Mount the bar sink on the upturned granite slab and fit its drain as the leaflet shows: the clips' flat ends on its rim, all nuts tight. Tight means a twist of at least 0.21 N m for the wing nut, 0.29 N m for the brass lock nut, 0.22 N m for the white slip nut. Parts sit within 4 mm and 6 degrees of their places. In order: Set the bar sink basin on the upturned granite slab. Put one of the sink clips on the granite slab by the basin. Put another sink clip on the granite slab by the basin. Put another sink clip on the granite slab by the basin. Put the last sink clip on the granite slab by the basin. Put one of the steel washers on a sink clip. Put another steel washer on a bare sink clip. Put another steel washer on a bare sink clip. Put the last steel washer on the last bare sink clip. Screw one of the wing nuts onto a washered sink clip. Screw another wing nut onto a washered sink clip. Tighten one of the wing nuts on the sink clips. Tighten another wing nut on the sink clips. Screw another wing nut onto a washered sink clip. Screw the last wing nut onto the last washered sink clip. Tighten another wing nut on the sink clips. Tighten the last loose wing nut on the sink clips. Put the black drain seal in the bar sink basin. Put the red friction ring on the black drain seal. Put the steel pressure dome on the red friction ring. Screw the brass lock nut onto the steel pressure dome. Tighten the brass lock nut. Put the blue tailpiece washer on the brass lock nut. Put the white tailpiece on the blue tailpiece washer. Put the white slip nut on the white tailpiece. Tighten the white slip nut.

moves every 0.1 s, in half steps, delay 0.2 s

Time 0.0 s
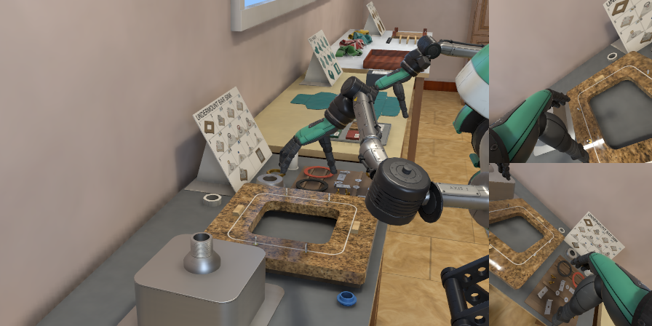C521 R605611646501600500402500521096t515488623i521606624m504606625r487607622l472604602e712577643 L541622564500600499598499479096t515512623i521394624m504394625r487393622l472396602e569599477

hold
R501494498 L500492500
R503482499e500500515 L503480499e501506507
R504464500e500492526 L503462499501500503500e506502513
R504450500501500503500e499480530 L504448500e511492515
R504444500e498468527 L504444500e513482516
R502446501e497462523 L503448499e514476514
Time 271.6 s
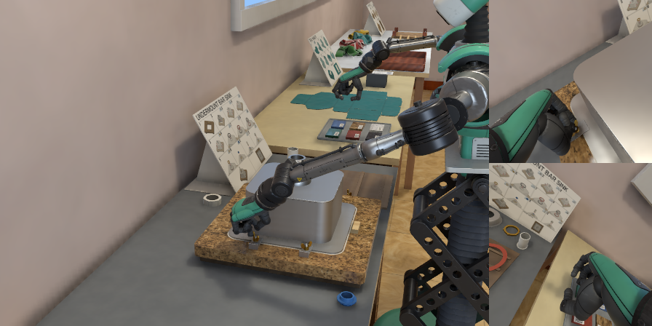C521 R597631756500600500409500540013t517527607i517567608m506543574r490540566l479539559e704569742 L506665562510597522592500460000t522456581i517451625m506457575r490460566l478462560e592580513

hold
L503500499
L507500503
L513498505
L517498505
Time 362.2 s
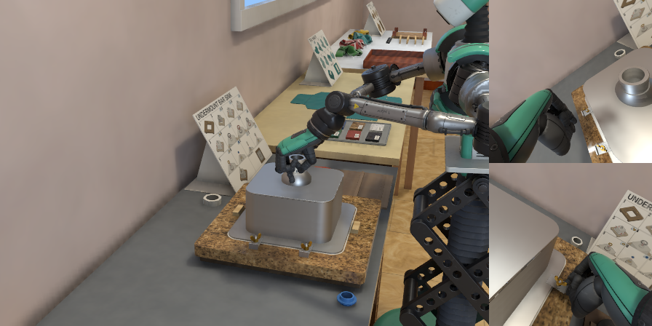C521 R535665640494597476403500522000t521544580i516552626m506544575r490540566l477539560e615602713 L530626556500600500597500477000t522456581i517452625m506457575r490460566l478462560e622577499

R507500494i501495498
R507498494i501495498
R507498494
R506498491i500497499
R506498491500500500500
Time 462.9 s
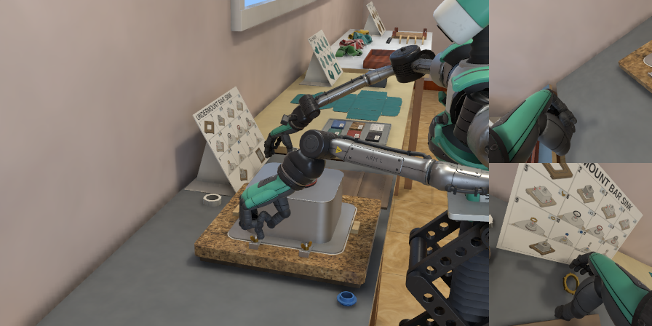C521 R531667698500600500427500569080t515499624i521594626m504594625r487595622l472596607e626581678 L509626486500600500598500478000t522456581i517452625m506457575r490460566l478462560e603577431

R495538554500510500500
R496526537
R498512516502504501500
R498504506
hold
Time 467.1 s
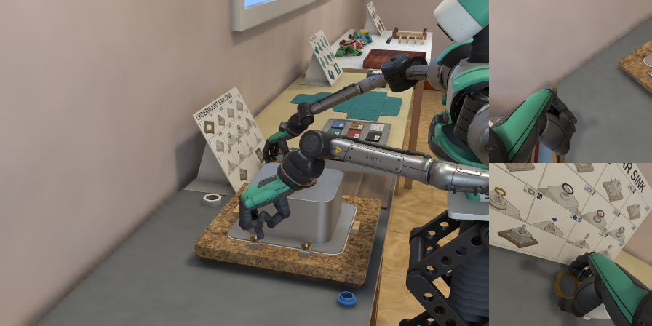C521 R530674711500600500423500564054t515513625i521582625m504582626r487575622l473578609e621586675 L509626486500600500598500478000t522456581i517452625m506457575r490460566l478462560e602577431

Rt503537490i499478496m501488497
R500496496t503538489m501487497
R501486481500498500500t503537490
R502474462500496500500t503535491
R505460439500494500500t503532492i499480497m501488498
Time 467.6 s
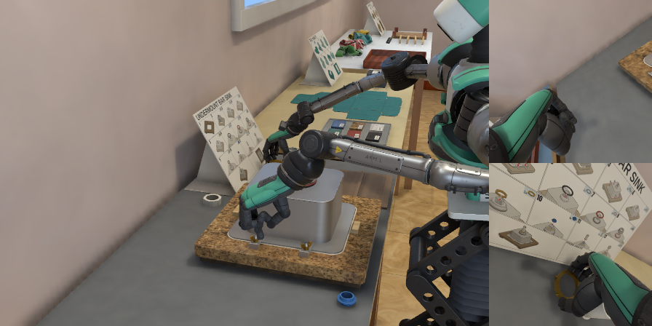C521 R530674709500600500423500564053t515514624i521582625m504582625r487575622l473578609e622585675 L509626486500600500598500478000t522456581i517452625m506457575r490460566l478462560e602577431

R505450418500492500500t502529494i499483498m501489498
R505442407500492500500t502525495i499485498m501490498
R506438403498492499500t502523495i499486498m500491498
R507438402498490499500t501522496e520474508
R505438401498490499500t501523496i499485498
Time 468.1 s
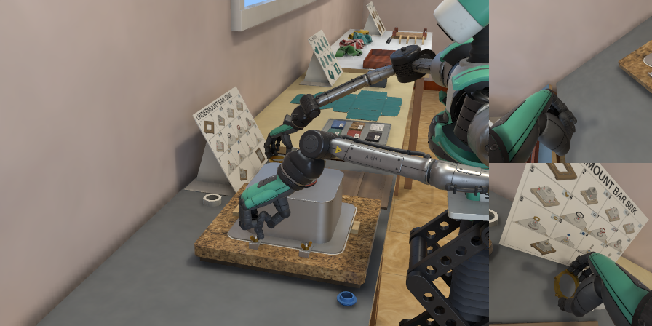C521 R531661690499600500419499559054t515514624i521582625m504583626r487575622l473578609e630579679 L509626486500600500598500478000t522456581i517452625m506457575r490460566l478462560e602577431

R506440399499490497500t502530494i499481498m501489498
R507438402499490497500t502533492i499480497
R506438399500490500500t503534492i499479497m501488498
R506438399500490500500
R506438399499490497500e483478495
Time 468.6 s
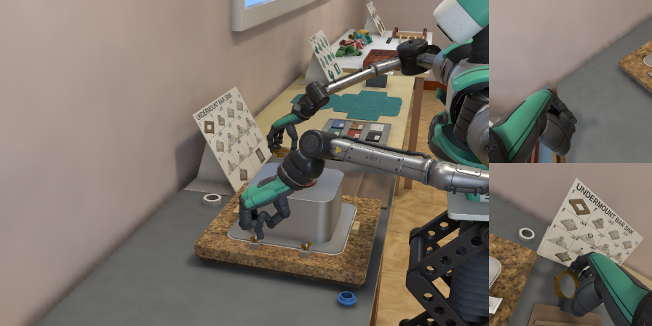C521 R532646666499600500415499553053t515514624i521582625m504582625r487575622l473578609e632575680 L509626486500600500598500478000t522456581i517452625m506457575r490460566l478462560e602577431

R505438401499490497500t503533492i499480497e473474491
R505438401498490499500t502532493e471474491
R506440399500490500500t502531493i499481497m501489498e466478488
R507440402501492498500t502530493e462478487
R505438401501492498500t502529494i499482498e455474482
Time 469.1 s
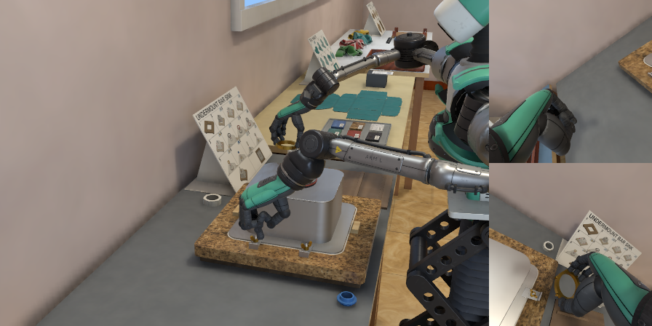C521 R534631641499600500411499545054t515514624i521582625m504582626r487575622l473578609e627569678 L509626486500600500598500478000t522456581i517452625m506457575r490460566l478462560e602577431

R505438401499490497500t502528494e454470479
R505438401498490499500e452466474
R506446403500490500500
R506456405500492500500
R505478407500492500500
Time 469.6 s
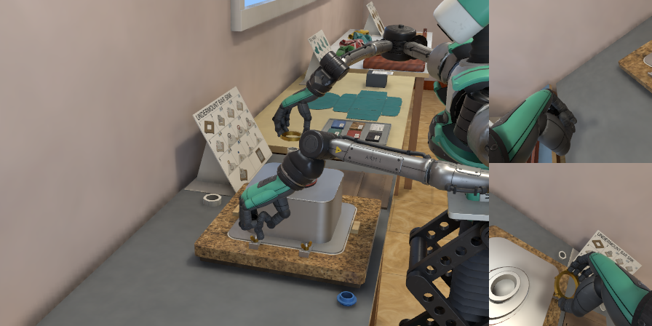C521 R535616616499600500408499538054t514514624i521582626m504582626r487575622l473578609e615562672 L509625486500600500598500478000t522456581i517452625m506457575r490460566l478462560e602577431

R505496413500492500500
R504518426500492500500
R503528443498494499500e463504470
R502532462500496500500e474502479
R501526477
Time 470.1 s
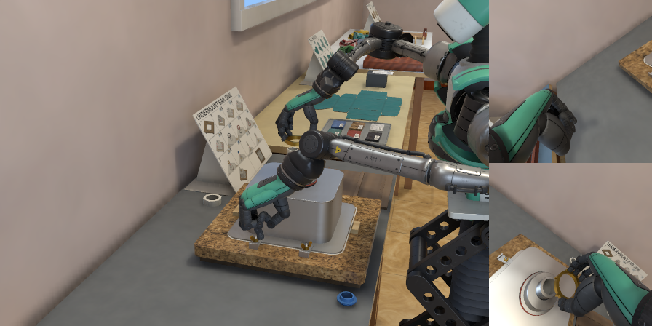C521 R536616596499600500405499532054t515514624i521582626m504582626r487575622l473578609e602561663 L509626486500600500598500478000t522456581i517452625m506457575r490460566l478462560e602577431

R501514487
hold
hold
hold
R500504500498498499500
R499508497497498497500
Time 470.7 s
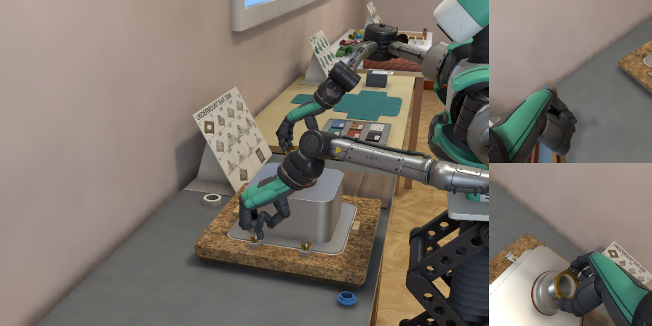C521 R536620593499600500405499532054t514514624i521582626m504582626r487575622l473578609e600561661 L509626486500600500598500478000t522456581i517452625m506457575r490460566l478462560e602577431

R499510497
R499508497
hold
R500502500
hold
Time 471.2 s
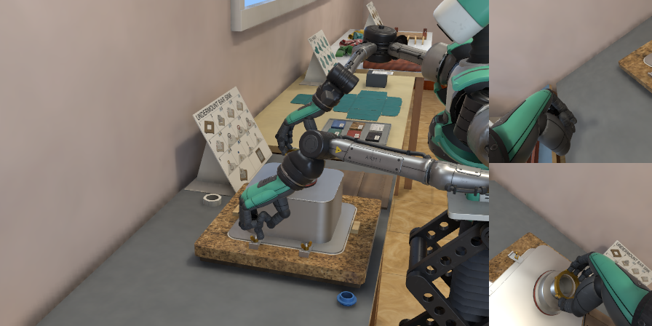C521 R536622592501600499405501531054t514514624i521582626m504582626r487575622l473578609e599563661 L509626486500600500598500478000t522456581i517452625m506457575r490460566l478462560e602577431

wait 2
R501500498
R501502498
R501504498
R500506500501500503500
R500506500
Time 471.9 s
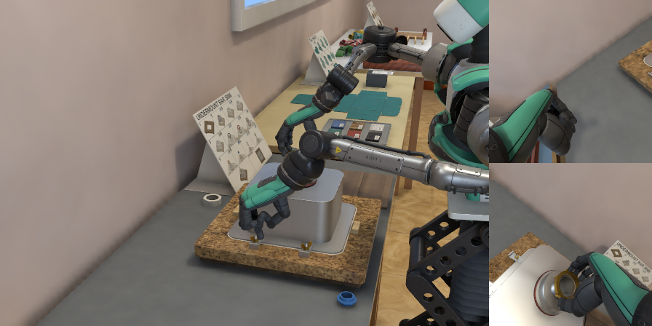C521 R536623592501600499405501531054t514514624i521582626m504582626r487575622l473578609e599563661 L509626486500600500598500478000t522456581i517452625m506457575r490460566l478462560e602577431

R500506500500500500500
R500504500
hold
hold
hold
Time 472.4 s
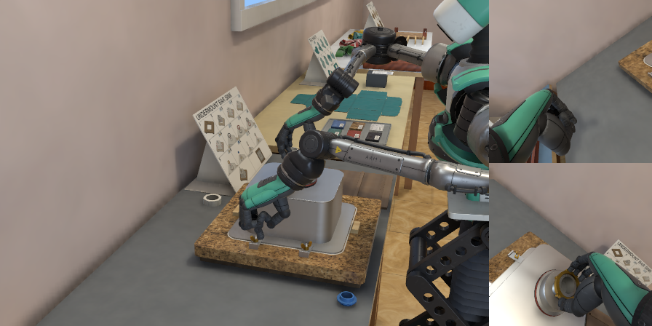C521 R536624592500600499405500531054t514514624i521582626m504582626r487575622l473578609e599564661 L509626486500600500598500478000t522456581i517452625m506457575r490460566l478462560e602577431

R500508500
R500516500
R500524500
R500522500t503528494i499483497m501490498
R500516500
R500510500
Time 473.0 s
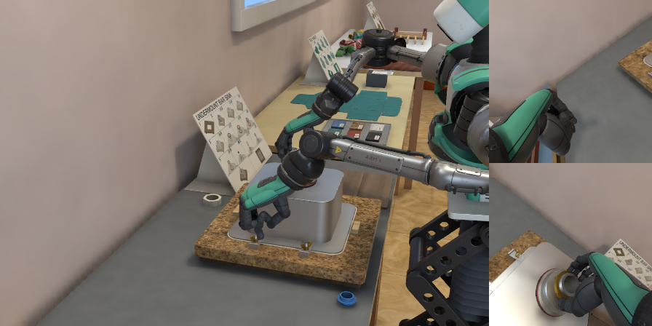C521 R536628592500600499405501531054t515514624i521582626m504583626r487575622l473578609e598566661 L509626486500600500598500478000t522456581i517452625m506457575r490460566l478462560e602577431

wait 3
R500504500t502522497i499487499m500493499
Rt501508500i500496500m500497500
Rt500499500i500501500m500501500r500501500l500501500
Rt500499500i500501500m500501500r500502500l500502500
Rt500499500i500502500m500502500r500503500l500503500
Rt500498500i500502500m500502500r500503500l500503500
